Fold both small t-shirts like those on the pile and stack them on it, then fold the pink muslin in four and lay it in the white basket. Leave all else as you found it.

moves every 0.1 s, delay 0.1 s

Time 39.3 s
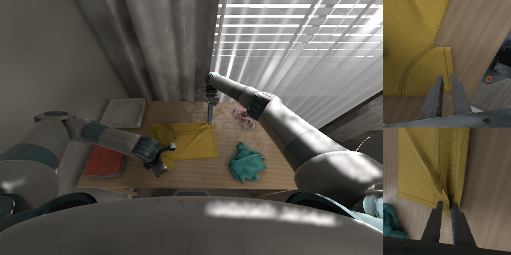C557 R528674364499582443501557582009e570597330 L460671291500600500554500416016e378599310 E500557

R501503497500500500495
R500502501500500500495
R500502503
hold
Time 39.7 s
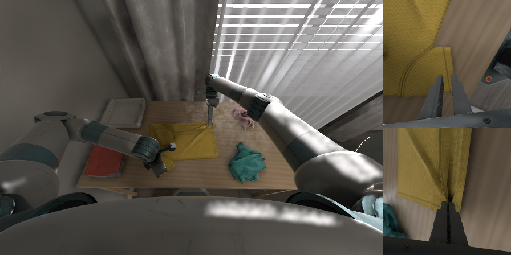C557 R528675363499582443500557582003e569598330 L460671291500600500554500416016e378599310 E500557

hold
hold
hold
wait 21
R500496500504500500500
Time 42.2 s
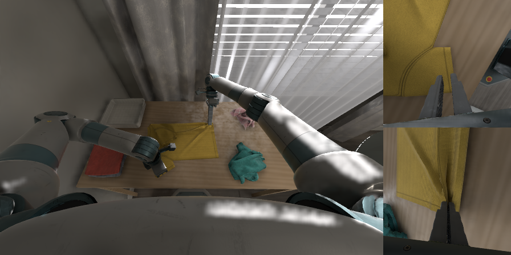C557 R528676364499582443501557582003e568598330 L460671291500600500554500416016e378599310 E500557

R501493500508499500500
R501489500514499500500
R501486499517500500500e543495494
R501486498520500500500
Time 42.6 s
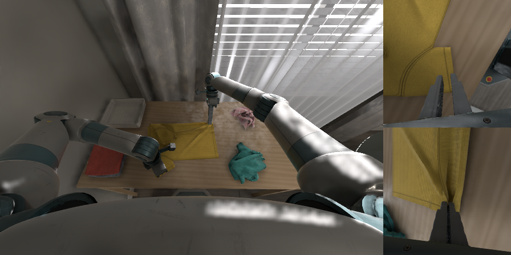C557 R528673364500588452500548588003e575598329 L460671291500600500554500416016e378599310 E500557

R501488498520500500500
R501491496520500500500
R501493495520500501500
R501494493521500501500
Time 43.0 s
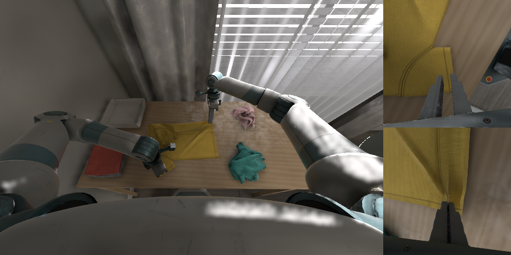C557 R528670364501597475500525597003e590596326 L460671292500600500554500416016e378599310 E500557

R501496492521500501500
R501498491521500500500
R501500490520500500500
R500502489520500500500
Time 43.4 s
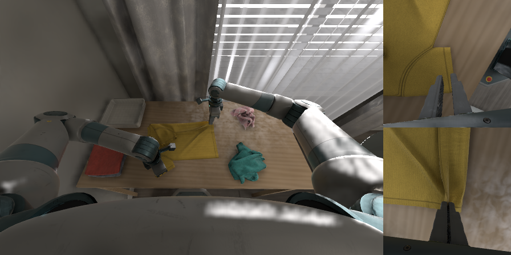C557 R528669361501600504500496600002e603598319 L460671292500600500554500416016e378599310 E500557

R500503489520500501500
R501505489520500501500
R501505489521500501500
R501506490521500500500
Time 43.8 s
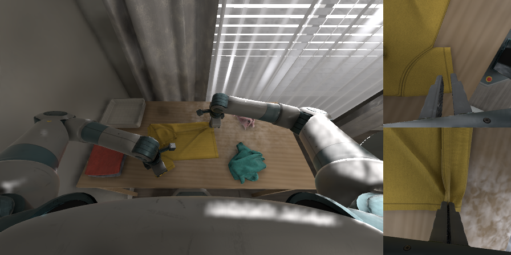C557 R529671358500596528500472596002e609602313 L460671292500600500554500416016e378599310 E500557

R500507490521500500500
R500509491521500500500
R500510491520500500500
R500510493517500500500
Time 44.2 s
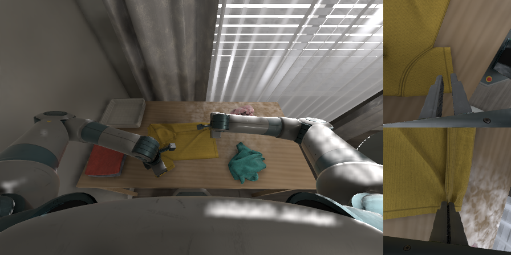C557 R529673355500587549500451587002e611608308 L460671292500600500554500416016e378599311 E500557

R500508495514500500500
R500504497
hold
hold
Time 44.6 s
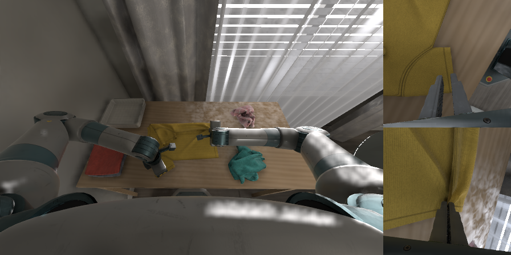C557 R529676354501579561500439579002e612614303 L460671292500600500554500416016e378599311 E500557

R501500499501500500500
hold
hold
R500499499
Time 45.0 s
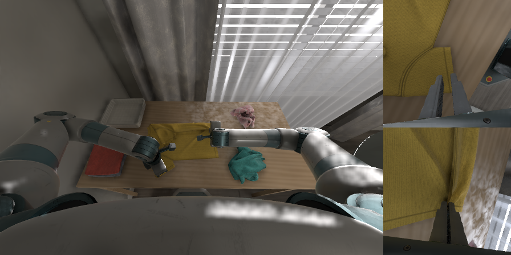C557 R529676354501578562500438578002e612614302 L460671292500600500554500416016e378599311 E500557

Re500497503
hold
hold
hold
hold
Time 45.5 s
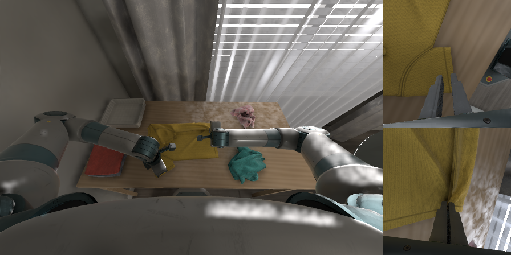C557 R529676354500578562500438578002e612614303 L460671292500600500554500416016e378599311 E500557

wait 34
R500500496
R500500494500500500510
R500498496
R500496499
R500492495
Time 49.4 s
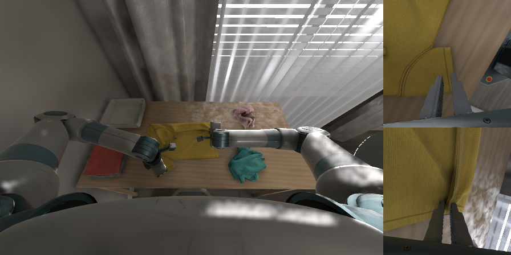C557 R529676352500579562500438579012e612614302 L460671292500600500554500416016e378599311 E500557

R500489487499500500500
R501487479495499500500
R502488474489499499500
R503490472484499499500
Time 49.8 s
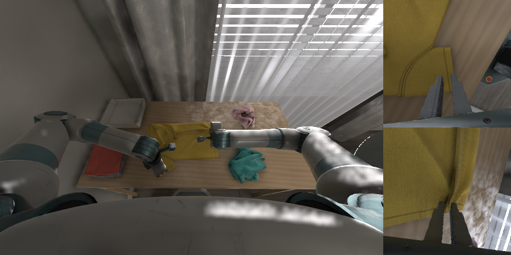C557 R529673348500581559500441581012e613613302 L460671292500600500554500416016e378599311 E500557

R504492470480498499504
R504493469479498499500
R505494467478498499500
R505496462478499499500e504488507
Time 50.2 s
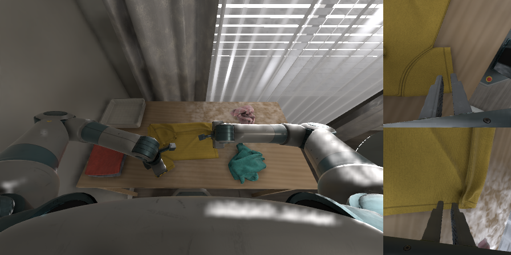C557 R530670339500591542498458591016e614609304 L460671292500600500554500416016e378599311 E500557

R505500457478499500500
R505503452479499500500
R505507450480498500500
R504508455483498499500
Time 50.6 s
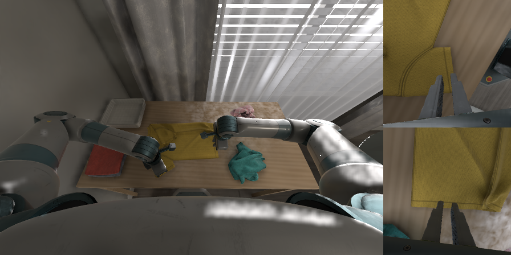C557 R532670323500599515496485599016e616607305 L460671292500600500554500416016e378599311 E500557

R502507465487499499500
R501504479
R500502490496500500500
hold
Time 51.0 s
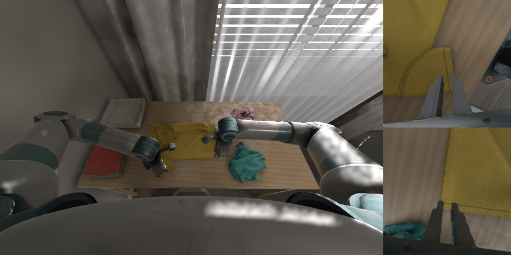C557 R532673312500600501495499600016e616608304 L460671292500600500554500416016e378599311 E500557

hold
hold
R500502499 L502503499
R500505499 L503508500
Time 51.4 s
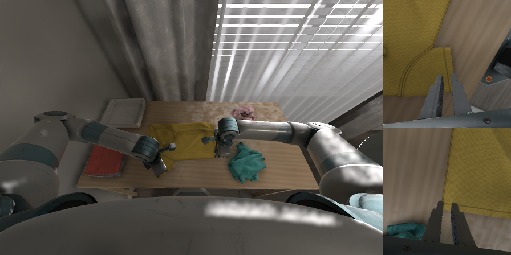C557 R532673312500600499495501600016e616608303 L460671292500600500554500416016e378599311 E500557

R500510499 L505513500500501500500
R500512499501501500500 L506517500
R500512499 L505516500
R500509499 L504513500
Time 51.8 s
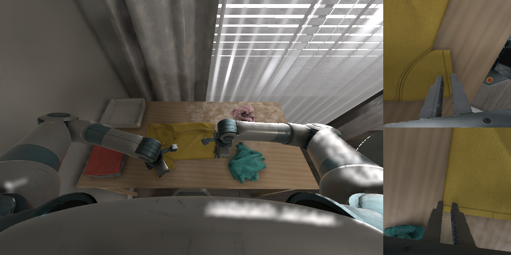C557 R532676312500600500495500600016e616610302 L462676292500600500554500416016e379602310 E500557

R500505499 L502507500500500500500
hold
hold
hold
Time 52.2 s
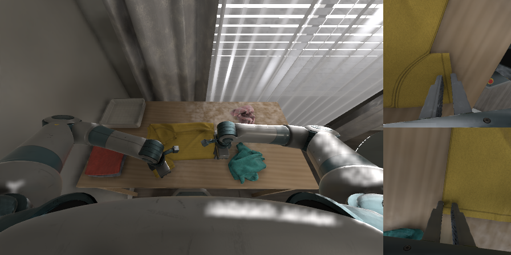C557 R532678312500600500496500600016e616611301 L462679292500600500554500416016e380603310 E500557

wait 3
R500500499 L500500499
R500501499 L500501499
R500502499 L500502499
R500503499 L500502499
R499503499 L500502499
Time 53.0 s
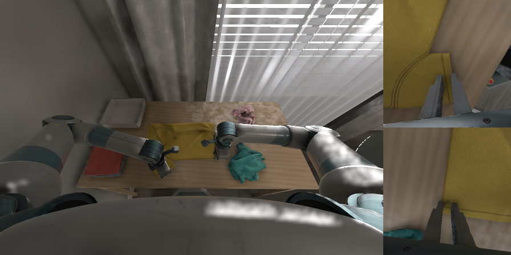C557 R532679312500600500496500600016e616611301 L462679292500600500554500416016e380603309 E500557

R500503499 L500502499
L500502499
hold
R500502499500500500496 L500502500500500500496
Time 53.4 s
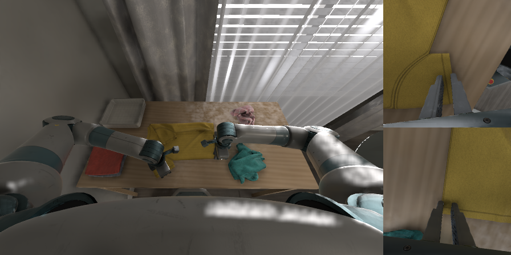C557 R532680312500600501496499600016e616611301 L462679293500600500554500416016e380603310 E500557

R500502500
R500502501499500500494 L499502501500500500497
hold
R500502501499500501497 L498501502500500500497
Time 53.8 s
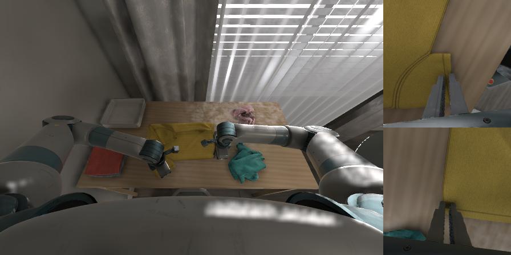C557 R532679313500600500496500600009e616611302 L462679293500600500553500415009e380603310 E500557

hold
R500501501500500500495 L498502502500500501495
L499502501
R500502500
